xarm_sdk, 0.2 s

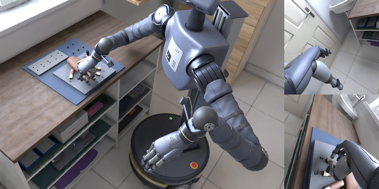R 497 -171 37, 5 -11 -99, 98 18 3, 2, tips 19 34 106, 19 56 108, 6 44 65, -10 42 57, -22 41 52. L 350 458 232, 0 0 -100, -100 0 0, 96, tips 15 12 123, 21 -106 124, 4 -106 125, -13 -107 122, -28 -104 102. Base. Camera 622 866 1032, -27 -63 -73, -95 31 8
right.set_servo_cartesian([497.2, -171.3, 37.3, 178.5, 6.5, 100.3])
right.set_gripper_position(14)
right.move_thumb(18.6, 33.7, 106.5)
right.move_index(19.1, 56.1, 107.9)
right.move_middle(6.0, 44.4, 64.5)
right.move_ring(-9.8, 42.0, 57.4)
right.move_little(-21.8, 41.2, 52.0)
left.set_servo_cartesian([350.2, 458.3, 231.9, 180.0, 0.0, -90.0])
left.set_gripper_position(850)
left.move_thumb(15.0, 12.0, 123.1)
left.move_index(21.1, -105.7, 124.2)
left.move_middle(4.0, -106.2, 125.3)
left.move_ring(-12.5, -106.9, 121.5)
left.move_little(-28.1, -104.4, 102.2)
base.move(0.0, 0.0, 0.0)

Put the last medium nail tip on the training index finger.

right.set_servo_cartesian([497.3, -171.2, 34.7, 178.6, 6.5, 100.3])
right.set_gripper_position(0)
right.move_thumb(18.7, 36.8, 104.4)
right.move_index(19.8, 51.4, 105.4)
right.move_ring(-10.1, 41.4, 57.9)
right.move_little(-21.2, 40.8, 52.6)
left.set_servo_cartesian([350.5, 458.2, 231.8, 180.0, 0.0, -90.0])
base.move(0.1, 0.0, 0.0)
